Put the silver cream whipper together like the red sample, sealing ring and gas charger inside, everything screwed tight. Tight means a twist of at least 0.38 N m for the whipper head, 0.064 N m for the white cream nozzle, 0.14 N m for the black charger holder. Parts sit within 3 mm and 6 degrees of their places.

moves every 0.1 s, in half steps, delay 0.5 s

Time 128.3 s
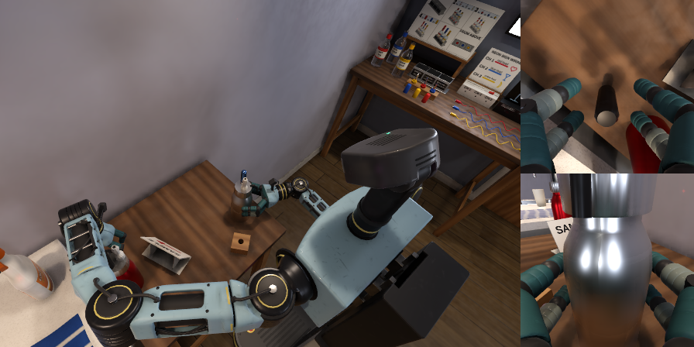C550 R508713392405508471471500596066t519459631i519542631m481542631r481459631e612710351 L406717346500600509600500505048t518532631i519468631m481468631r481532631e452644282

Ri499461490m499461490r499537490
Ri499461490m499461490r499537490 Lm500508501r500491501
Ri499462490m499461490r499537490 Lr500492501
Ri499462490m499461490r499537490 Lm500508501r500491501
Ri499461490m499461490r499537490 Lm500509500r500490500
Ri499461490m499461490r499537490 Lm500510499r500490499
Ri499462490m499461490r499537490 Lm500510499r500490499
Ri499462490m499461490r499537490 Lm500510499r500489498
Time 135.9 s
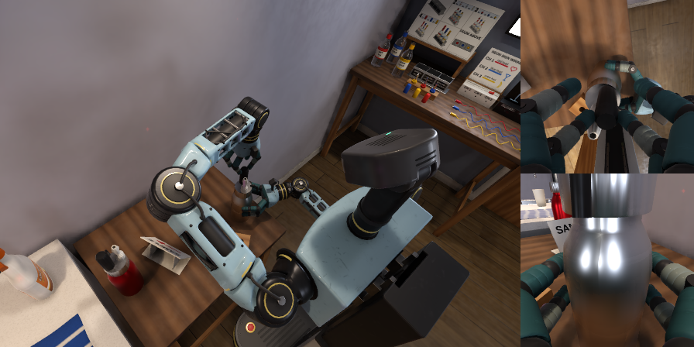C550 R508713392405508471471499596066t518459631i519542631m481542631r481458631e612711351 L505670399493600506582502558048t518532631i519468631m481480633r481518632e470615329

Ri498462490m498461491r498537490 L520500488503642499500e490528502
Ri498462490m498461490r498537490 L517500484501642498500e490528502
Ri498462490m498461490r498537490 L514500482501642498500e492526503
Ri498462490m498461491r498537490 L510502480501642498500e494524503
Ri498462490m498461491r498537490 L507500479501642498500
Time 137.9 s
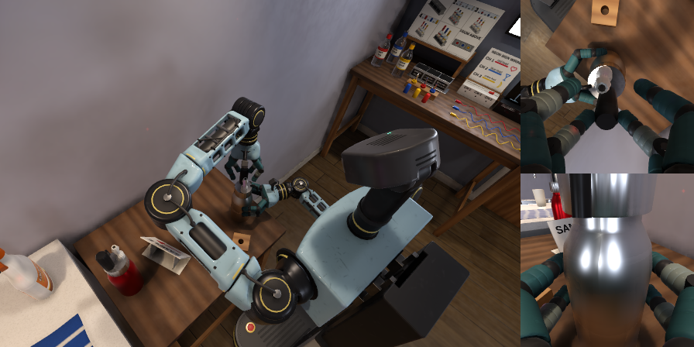C550 R508713392405508471471500596066t519459631i519542631m481542631r481458631e612711351 L506670391501600490401502513048t518532631i519468631m481480633r481518632e467629332

Ri498462490m498461491r498537490 L497500519503640499500e500512504
Ri498462490m498461491r498537490 L501500516500624500500e501506503
Ri498462490m498461491r498537490 L502500513500600500500
Ri498462490m498461491r498537490 L504500509502564501500
Ri498462490m498461491r498537490 L503500504
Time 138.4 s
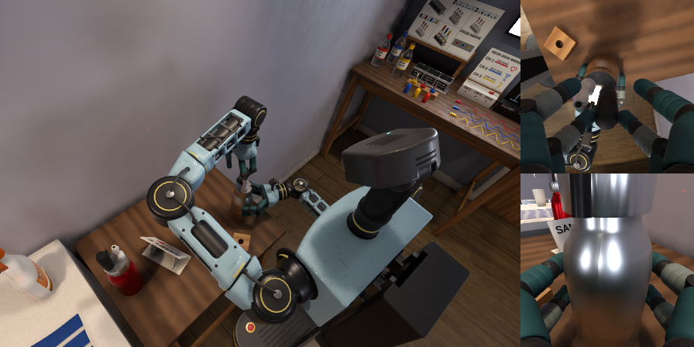C550 R508713392405508471471500596066t518459631i519542631m481542631r481458631e612710351 L503670394493600494458503591048t518532631i519468631m481480633r481518633e468627332

Ri498462490m498461491r498537490
Ri498462490m498461491r498537490 L501500498500504500500
Ri498462490m498461491r498537490
Ri498462490m498461491r498537490
Ri498462490m498461491r498537490
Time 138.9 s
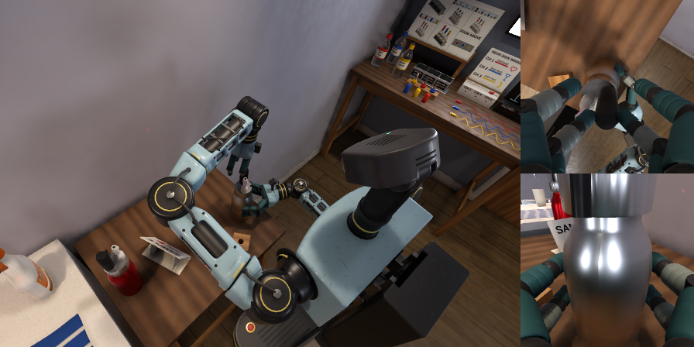C550 R508713392405508471471499596066t519459631i519542631m481542631r481458631e612711351 L503670397490600500527503596048t518532631i519468631m481481633r481519633e468629333

Ri498462490m498461491r498537490 Lm500505499r500495499
Ri498462490m498461491r498537490 Lm500501500r500501500
Ri498462490m498461491r498537490 Lt500502500i500498500m500498500r500502500
Ri498462490m498461491r498537490 Lt500505500i500495500m500496500r500504500
Ri498462490m498461491r498537490 Lt500504500m500489499r500510499
Ri498462490m498461491r498537490 Lt500499500i500499500m500486498r500514498
Ri498462490m498461491r498537490 L501494498500496500500t500496500i500503500m500490498r500510498
Ri498462490m498461491r498537490 L501488498500490500500m500495499r500505499
Ri498462490m498461491r498537490 L500486496500474500500m500499500
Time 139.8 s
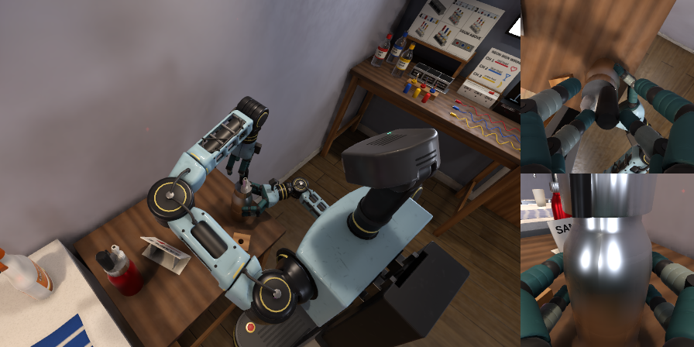C550 R508713392405508471471500596066t519459631i519542631m481542631r481458631e612711351 L503670397490600501532502595050t518533631i519467631m481479633r481521633e468629333

Ri498462490m498461491r498537490 L500486491500448500500m500501500
Ri498462490m498461491r498537490 L500490487500420500500r500499500e505474496
Ri498462490m498461491r498537490 L502492483500392500500e505466491
Ri498462490m498461491r498537490 L504496479500374500500e503468490
Ri498462490m498461491r498537490 L508498480500366500500e502478492
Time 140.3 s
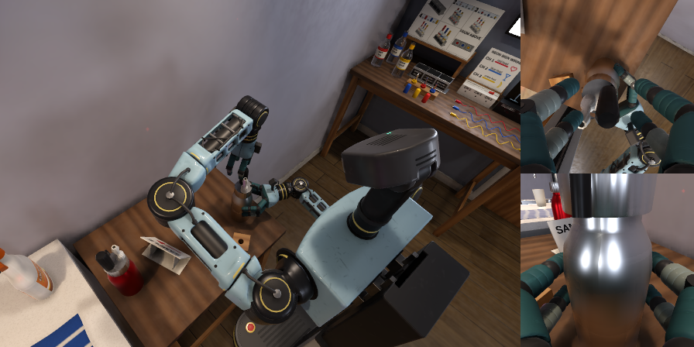C550 R508713392405508471471500596066t519459631i519542631m481542631r481458631e612711351 L503670397490600501531502595050t518533631i519466631m481467632r481533631e468629333

Ri498462490m498461491r498537490 L510498480499362502500e501486494
Ri498462490m498461491r498537490 L514498482499362502500e500490496
Ri498462490m498461491r498537490 L518498487499362502500e502488496
Ri498462490m498461491r498537490 L521500490500362500500e501486494
Ri498462490m498461491r498537490 L521500495500362500500e501486494
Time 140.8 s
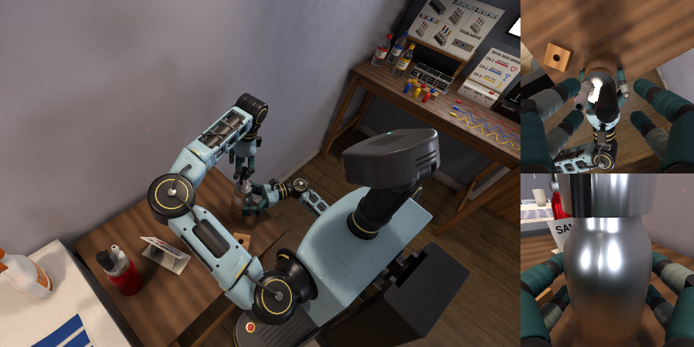C550 R508713392405508471471500596066t518459631i519542631m481542631r481458631e612711351 L503668394492600495465502594049t518532632i519467631m481468632r481532631e468624332

Ri498462490m498461491r498537490 L522498498500362500500e502484492
Ri498462490m498461491r498537490 L520498501498362499500e502484492
Ri498462490m498461491r498537490 L521498504498362499500e504482493
Ri498462490m498461491r498537490 L518498509498362499500e502488496
Ri498462490m498461491r498537490 L516500513499362502500
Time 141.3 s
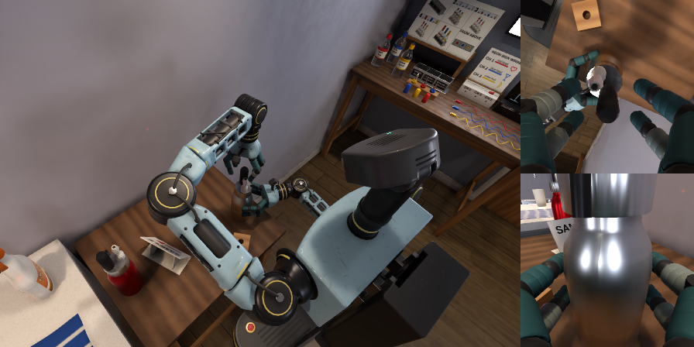C550 R508713392405508471471500596066t519459631i519542631m481542631r481458631e612711351 L506668391499600491403501524048t518532631i519467631m481468632r481532631e469621330

Ri498462490m498461491r498537490 L514498516499362502500
Ri498462490m498461491r498537490 L511500517500362500500
Ri498462490m498461491r498537490 L507498517500362500500e508476493
Ri498462490m498461491r498537490 L501498519500362500500e511472492
Ri498462490m498461491r498537490 L497498519500362500500e514468491
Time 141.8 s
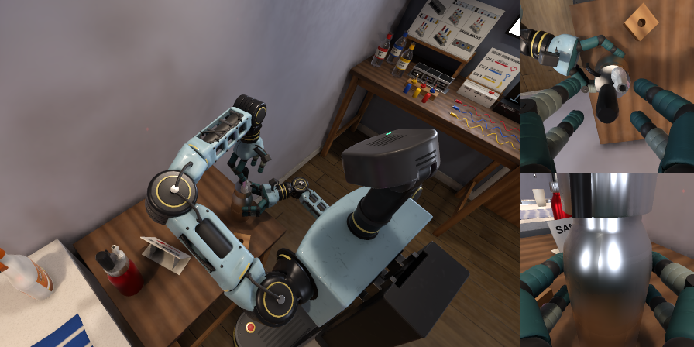C550 R508713392405508471471500596066t518459631i519542631m481542631r481458631e612711351 L510668392507600494426501433048t518532631i519467631m481468632r481532631e469618329

Ri498462490m498461491r498537490 L495498518500360500500e514470494
Ri498462490m498461491r498537490 L492498516500362500500e517468493
Ri498462490m498461491r498537490 L488498514500362500500e519468494
Ri498462490m498461491r498537490 L486498511499362502500e521466495
Ri498462490m498461491r498537490 L482498509499362502500e522466493
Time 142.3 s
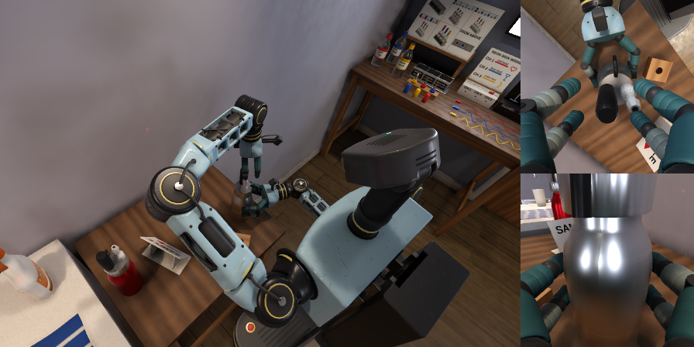C550 R508713392405508471471500596066t518459631i519542631m481542631r481458631e612710351 L512668396509600501505500400048t518532631i519467631m481468632r481532631e470614328

Ri498462490m498461491r498537490 L480498503500362500500e523466494
Ri498462490m498461491r498537490 L480500499500362500500e526466493
Ri498462490m498461491r498537490 L482500495500370500500e526468493
Ri498462490m498461491r498537490 L485504494500382500500e524472497
Ri498462490m498461491r498537490 L489508494499408502500
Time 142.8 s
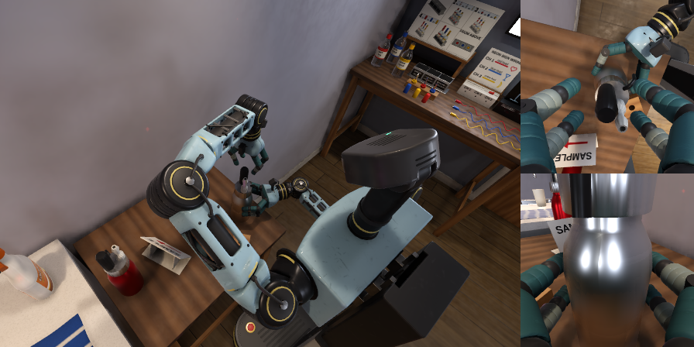C550 R508713392405508471471500596066t518459631i519542631m481542631r481458631e612711351 L509667400503600507590500457048t518532631i519467631m481468632r481532631e474607327

Ri498462490m498461491r498537490 L494514495499438502500
Ri498462490m498461491r498537490 L496514495500466500500
Ri498462490m498461491r498537490
Ri498462490m498461491r498537490
Ri498462490m498461491r498537490
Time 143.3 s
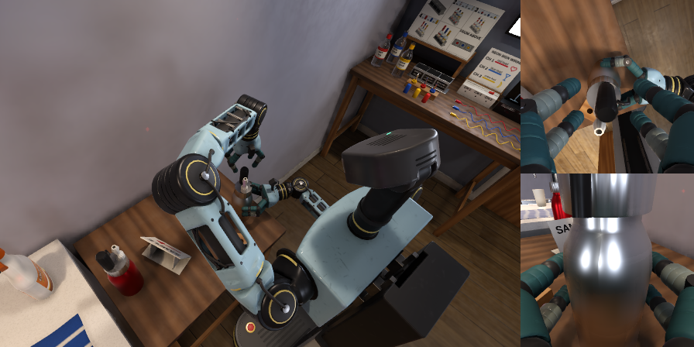C550 R508713392405508471471500596066t518459631i519542631m481542631r481458631e612711351 L505668399497600507589500546048t518532631i519467631m481468632r481532631e479600325

Ri498462490m498461491r498537490
Ri498462490m498461491r498537490
Ri498462490m498461491r498537490
Ri498462490m498461491r498537490
Ri498462490m498461491r498537490
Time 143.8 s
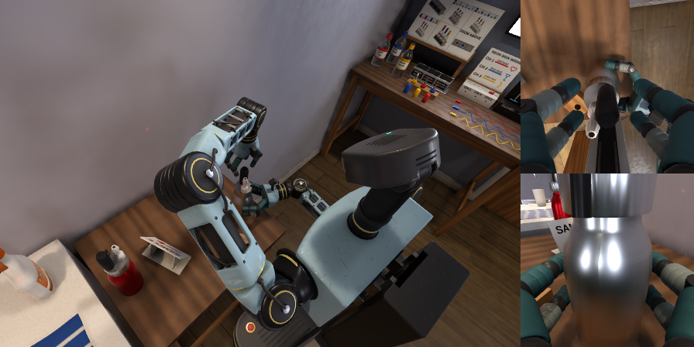C550 R508713392405508471471500596066t518459631i519542631m481542631r481458631e612710351 L504670399495600506578500563048t518532631i519467631m481468632r481532631e480599325

Ri498462490m498461491r498537490 L501500498
Ri498462490m498461491r498537490
Ri498462490m498461491r498537490
Rt501526496i498462490m498461491r498537490
Ri498462490m498461491r498537490
Ri498462490m498461491r498537490
Rt500526496i498462490m498461491r498537490 Lm500508500r500492500
Ri498462490m498461491r498537490 Lm500508501r500493502
Ri498462490m498461491r498537490 Lm500509501r500492501
Ri498462490m498461491r498537490 Lm500509500r500491500
Ri498462490m498461491r498537490 Lm500510499r500489499
Ri498462490m498461491r498537490 Lm500511499r500489499
Ri498462490m498461491r498537490 Lm500511498r500490498
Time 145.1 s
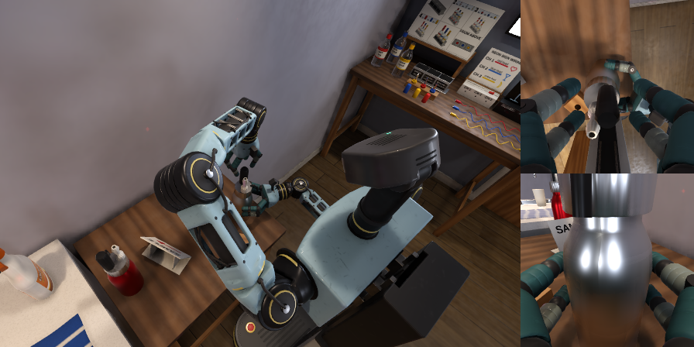C550 R508713392405508471471499596066t519459631i519542631m481542631r481458631e612710351 L504670399495600506578500563048t518532631i519467631m481471632r481529631e480599325

Ri498462490m498461491r498537490 Lm500512497r500488497
Ri498462490m498461491r498537490
Ri499462490m499461491r499537490
Ri499462490m499461491r499537490
Ri499462490m499461491r499537490
Ri499462490m499461491r499537490
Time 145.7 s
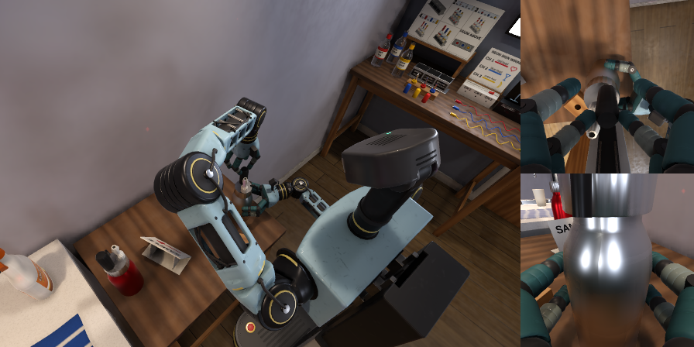C550 R508713392405508471471499596066t519459631i519542631m481542631r481458631e612710351 L504670399495600506578500563048t518532632i519467631m481481633r481519633e480599325

Ri499462490m499461491r499537490
Ri499462490m499461491r499537490
Ri499462490m499461491r499537490 L503500499500514500500
Ri499462490m499461491r499537490 L506500501500538500500
Ri499462490m499461491r499537490 L510500503500570500500
L516500504500602500500e481524506
L520500501500626500500e477530506
L521500499500638500500e477532506
L521500495500642500500e474538507
